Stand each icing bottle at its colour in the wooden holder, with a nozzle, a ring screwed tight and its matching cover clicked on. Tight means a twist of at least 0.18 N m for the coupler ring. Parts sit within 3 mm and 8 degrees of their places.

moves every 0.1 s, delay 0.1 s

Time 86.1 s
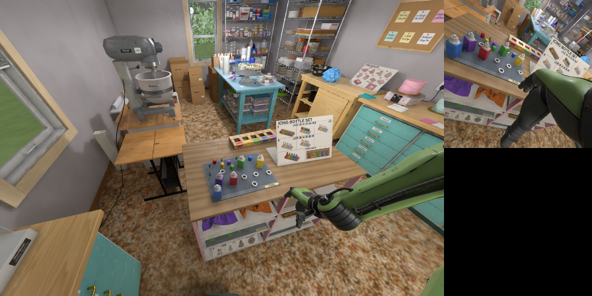C541 R567637319500600500502500600096t515488623i521606624m504606625r487607622e602525283 E500540

hold
E490503
E468510
E443517
E431521
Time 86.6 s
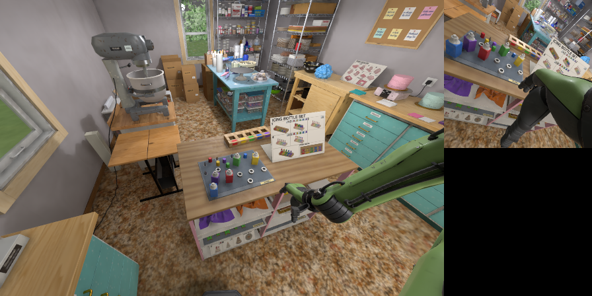C542 R561636324500600500495500600096t515488623i521606624m504606625r487607622e598524290 E497542

E441518
hold
hold
hold
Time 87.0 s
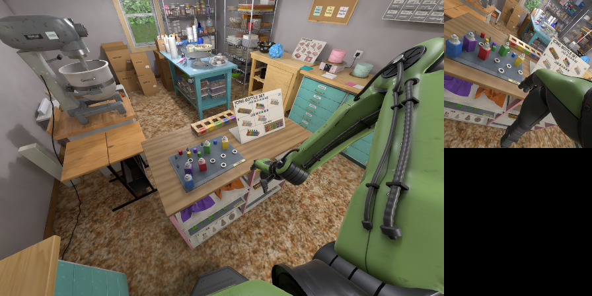C546 R538635336500600500473500596096t515488623i521606624m504606625r487607622e581523312 E483546

hold
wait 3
B500500498
B500500493
B500500485
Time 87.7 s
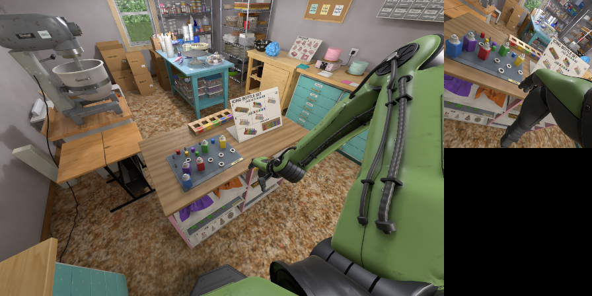C546 R537635337500600500472500596096t515488623i521606624m504606625r487607622e580523313 E483546

B500500477
B500500469
R501500499 B500500461
B500500454
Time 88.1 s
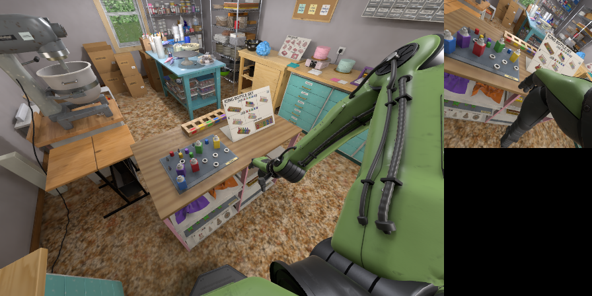C546 R537635337500600500472500596096t515488623i521606624m504606625r487607622e580523313 E483546

B500500448
B500500442
B500500436
R501500500 B500500430
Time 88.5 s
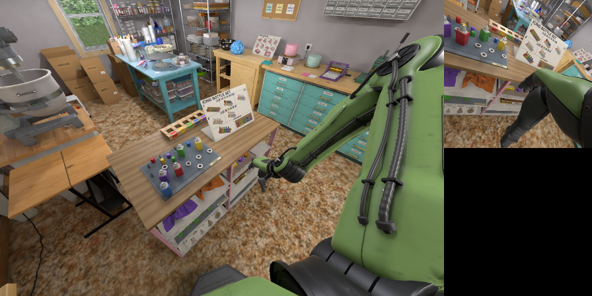C546 R537635337500600500472500596096t515488623i521606624m504606625r487607622e581523313 E483546

B500500426
B500500423
B500500420
B500500417
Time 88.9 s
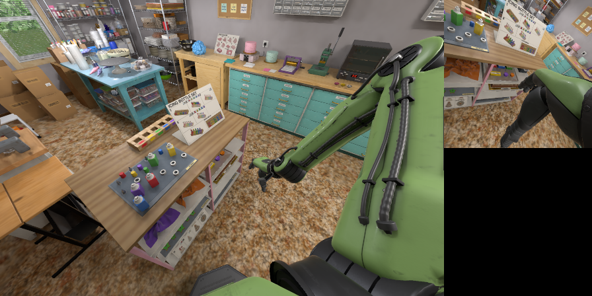C546 R537635337500600500472500596096t515488623i521606624m504606625r487607622e581523313 E483546

B500500415
B500500415
B500500414
B500500415
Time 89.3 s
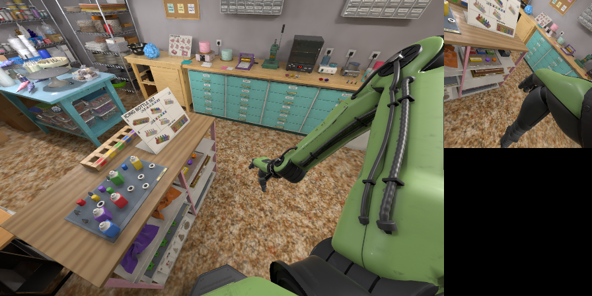C546 R537635337500600500472500596096t515488623i521606624m504606625r487607622e581523313 E483546

B500500416
B500500419
B500500421
B500500425
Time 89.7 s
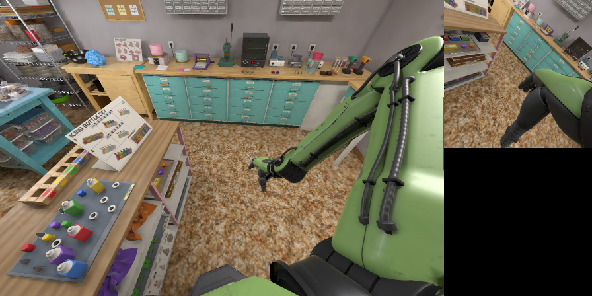C546 R537635337500600500472500596096t515488623i521606624m504606625r487607622e581523313 E483546

B500500429
B500500435
B500500441
B500500447
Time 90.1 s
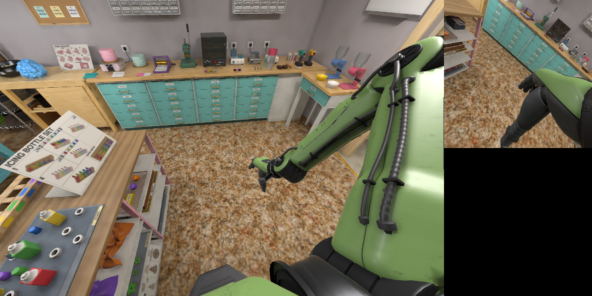C546 R537635337500600500472500596096t515488623i521606624m504606625r487607622e581523313 E483546

R499500500 B500500453
B500500460
R499500500 B500500467
B500500475
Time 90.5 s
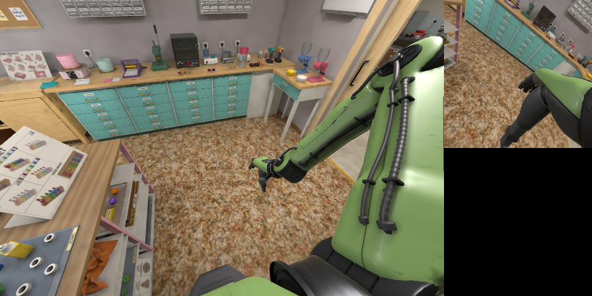C546 R537635337500600500472500596096t515488623i521606624m504606625r487607622e581523313 E483546

B500500483
R498499500 B500500491
hold
hold
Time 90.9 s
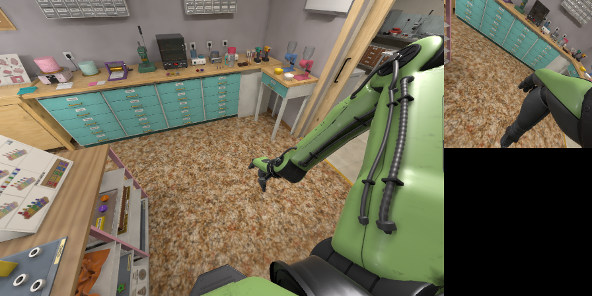C546 R537635337500600500472500596096t515488623i521606624m504606625r487607622e580523313 E483546

hold
hold
hold
B503500500
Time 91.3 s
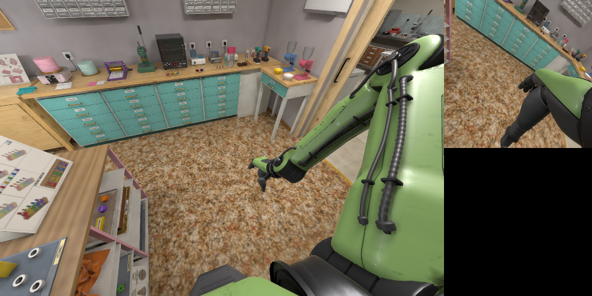C546 R537634337500600500472500596096t515488623i521606624m504606625r487607622e580523313 E483546

B507500500
B512500500
B518500500
B523500500
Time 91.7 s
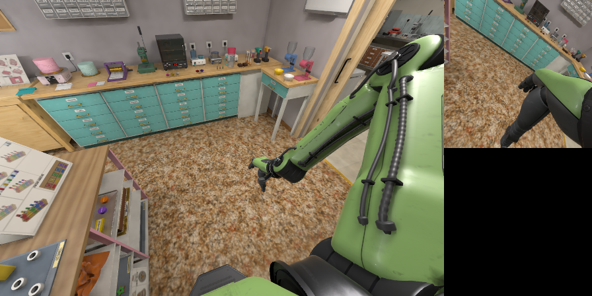C546 R537634337500600500472500596096t515488623i521606624m504606625r487607622e580523313 E483546

B528500500
B533500500
B538500499
B542500499
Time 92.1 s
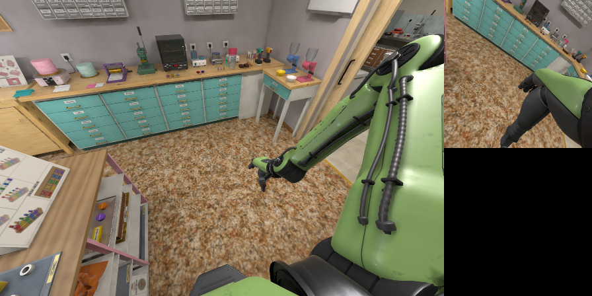C546 R537634337500600500472500596096t515488623i521606624m504606625r487607622e581523312 E483546

B546500500
B550500500
B555500500
B558500500
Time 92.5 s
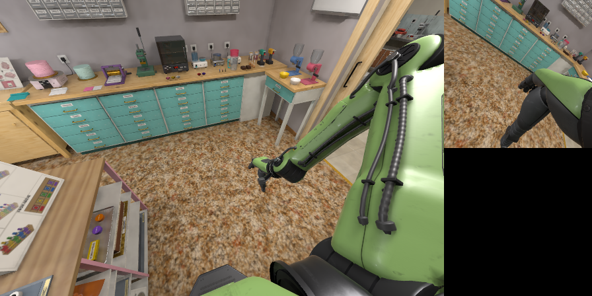C546 R537634337500600500472500596096t515488623i521606624m504606625r487607622e581523311 E483546

B561500500
B564500500
B568500500
B570500500
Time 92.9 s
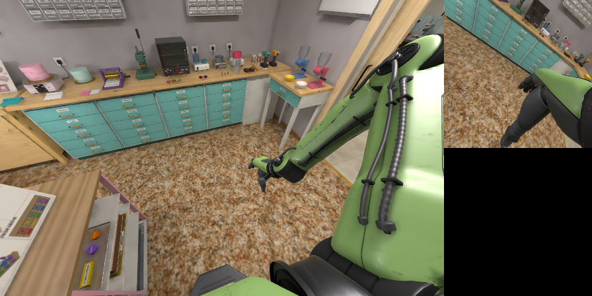C546 R537634337500600500472500596096t515488623i521606624m504606625r487607622e581523310 E483546

B572500500
B573500500
B574500500
B575500500
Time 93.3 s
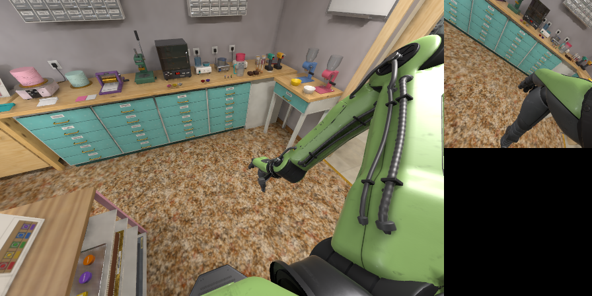C546 R537634337500600500472500596096t515488623i521606624m504606625r487607622e581523309 E483546

B577500499
B577500499
B576500500
B576500500
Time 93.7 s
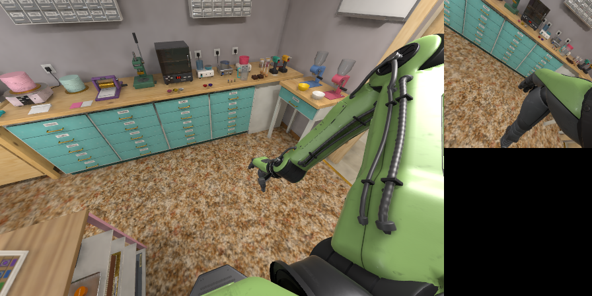C546 R537634337500600500472500596096t515488623i521606624m504606625r487607622e581523309 E483546

B576500500
B574500500
B572500500
B570500500
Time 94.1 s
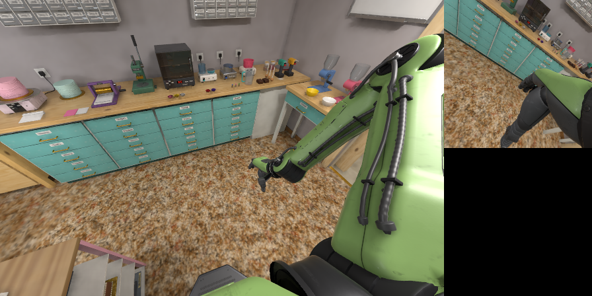C546 R537634337500600500472500596096t515488623i521606624m504606625r487607622e581523309 E483546

B569500500
B566500500
B563500500
B560500500
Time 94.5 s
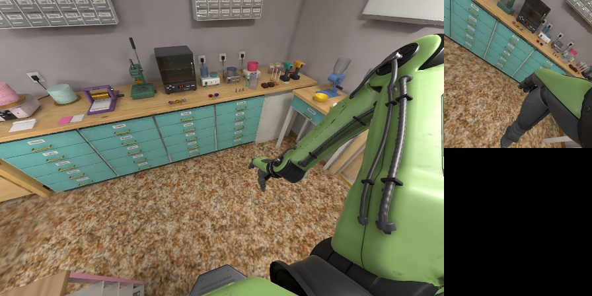C546 R537635337500600500472500596096t515488623i521606624m504606625r487607622e581522310 E483546

B557500500
B553500499
B548500499
B544500500
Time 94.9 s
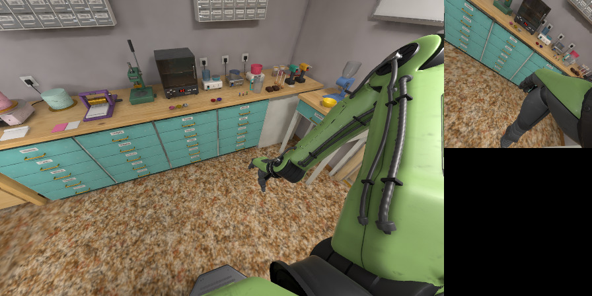C546 R537635337500600500472500596096t515488623i521606624m504606625r487607622e581522310 E483546

B540500500
B536500500
B531500500
B525500500
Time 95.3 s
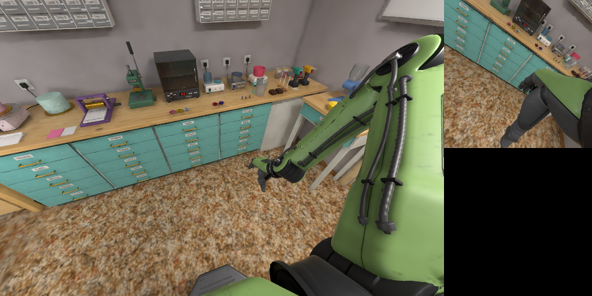C546 R537635337500600500472500596096t515488623i521606624m504606625r487607622e581522311 E483546

B520500500
B515500500
B511500500
hold
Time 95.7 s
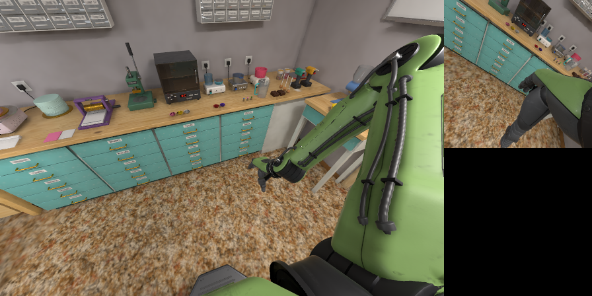C546 R537635337500600500472500596096t515488623i521606624m504606625r487607622e580523312 E483546

B503500502
B505500505
B511500510
B517500516
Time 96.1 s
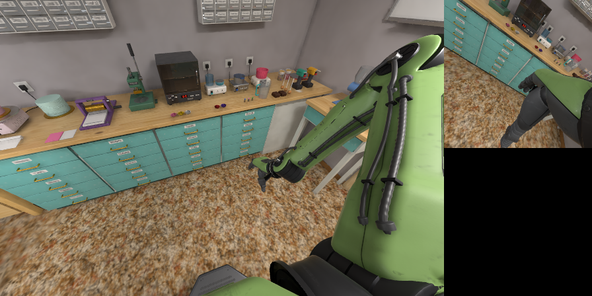C546 R536634337500600500472500596096t515488623i521606624m504606625r487607622e580523313 E483546

B523500521
R498501503 B529500526
B534501530
B538501535
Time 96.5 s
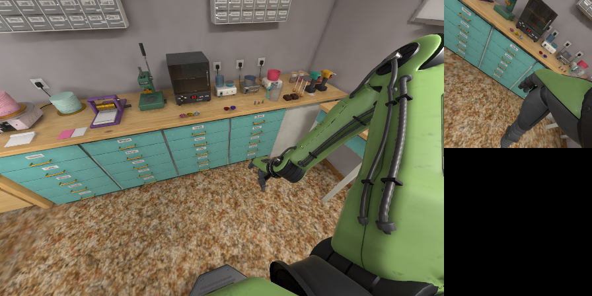C546 R536634337500600500472500596096t515488623i521606624m504606625r487607622e581522311 E483546

B543501538
B548502542
B552502547
B556502549
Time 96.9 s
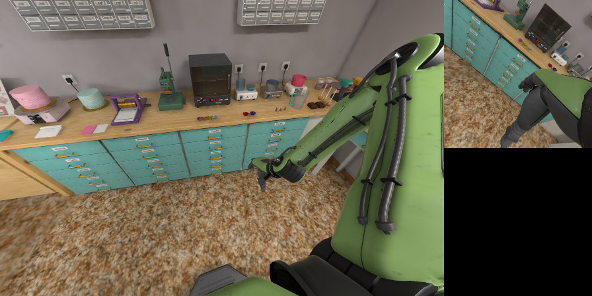C546 R536634337500600500472500596096t515488623i521606624m504606625r487607622e582522309 E483546

B560503552
B563503556
R498500500 B566504558
B569504560
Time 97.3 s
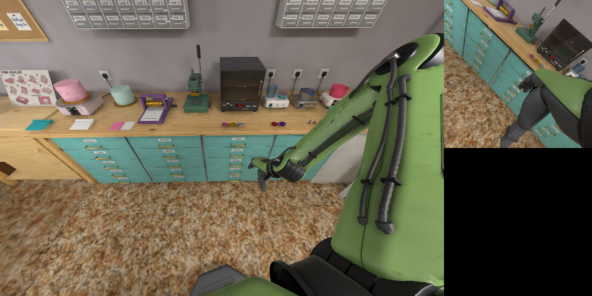C546 R536634337500600500472500596096t515488623i521606624m504606625r487607622e582522308 E483546

B571504562
B573504563
R499499500 B574505565
B575505566
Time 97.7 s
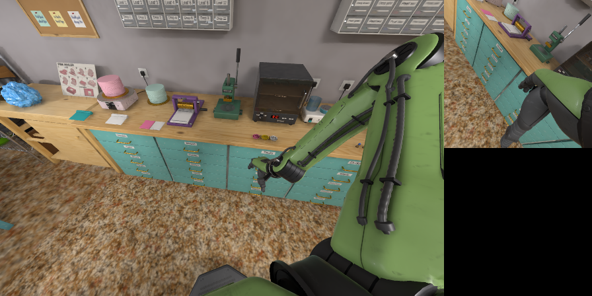C546 R536634337500600500472500596096t515488623i521606624m504606625r487607622e582522308 E483546

B576505566
B576505565
B576505566
B575505565
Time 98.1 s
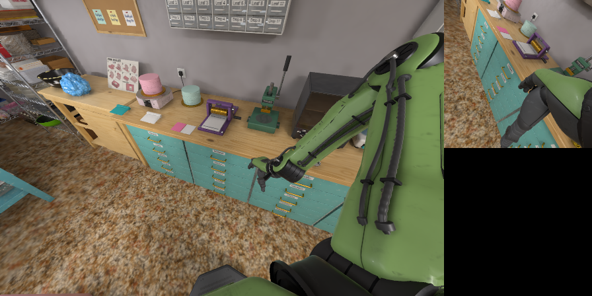C546 R536634337500600500472500596096t515488623i521606624m504606625r487607622e583522307 E483546

B574505564
B572505562
B571505561
B569504559
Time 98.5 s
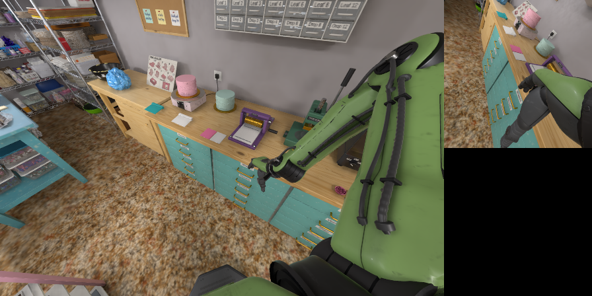C546 R536634337500600500472500596096t515488623i521606624m504606625r487607622e582522308 E483546

B566504556
B562504554
B559504551
B556503547
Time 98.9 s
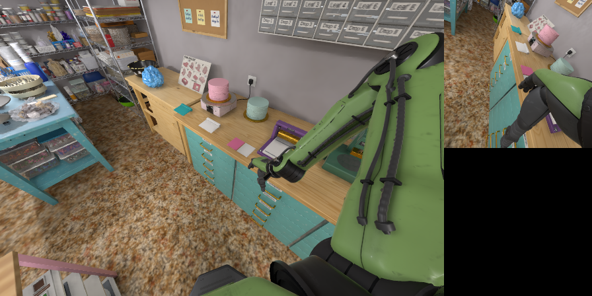C546 R536634337500600500472500596096t515488623i521606624m504606625r487607622e582522308 E483546

B552503543
B547503540
B542502536
B538502530
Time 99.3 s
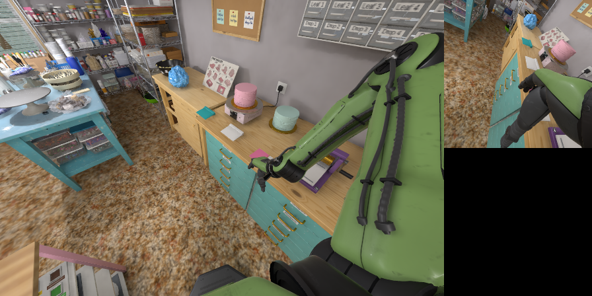C546 R536634337500600500472500596096t515488623i521606624m504606625r487607622e582522309 E483546

R501499498 B533501526
B528501521
B522501516
B517501512
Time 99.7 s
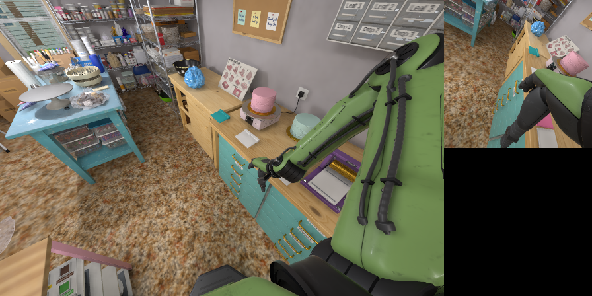C546 R536635337500600500472500596096t515488623i521606624m504606625r487607622e581522311 E483546

R501499498 B511501507
B506501504
hold
B504501504
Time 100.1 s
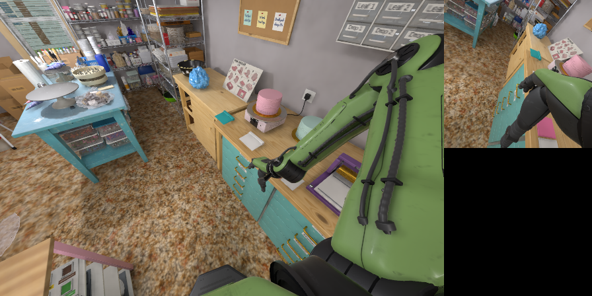C546 R537635337500600500472500596096t515488623i521606624m504606625r487607622e580522313 E483546

B509501507
B515501508
B519501508
B524501508
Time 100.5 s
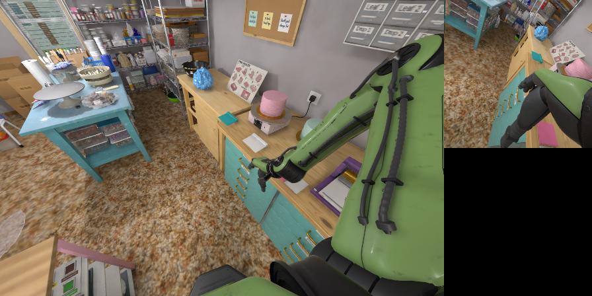C546 R537634337500600500472500596096t515488623i521606624m504606625r487607622e581523312 E483546

B528501509
B533500509
B537500511
B541500514
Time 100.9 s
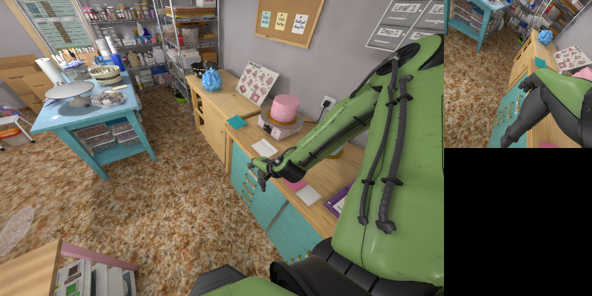C546 R536634337500600500472500596096t515488623i521606624m504606625r487607622e581523311 E483546

B545500518
B549500520
B553501523
B556501526
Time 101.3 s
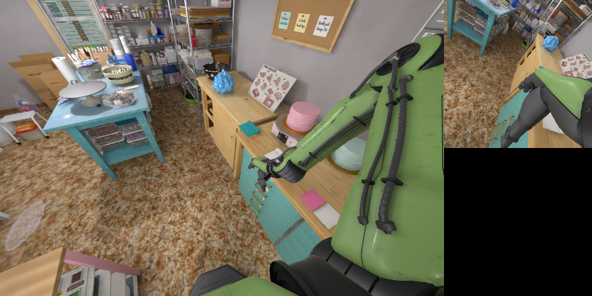C546 R536634337500600500472500596096t515488623i521606624m504606625r487607622e582523310 E483546

B559501527
B562501528
R499500500 B565501531
B568501533
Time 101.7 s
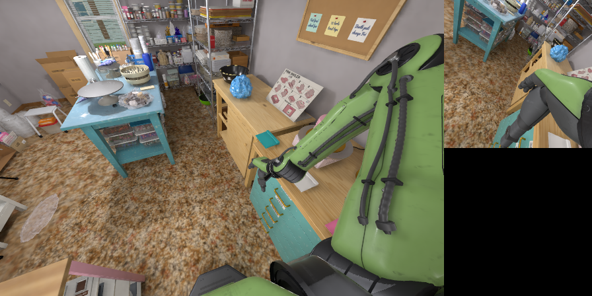C546 R536634337500600500472500596096t515488623i521606624m504606625r487607622e582523309 E483546

B570501535
B572502537
B573502539
B574502539
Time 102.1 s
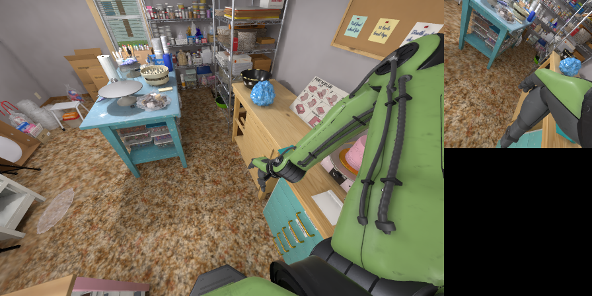C546 R536634337500600500472500596096t515488623i521606624m504606625r487607622e582522308 E483546

B575502539
R499499500 B577502540
B577503541
B577503541
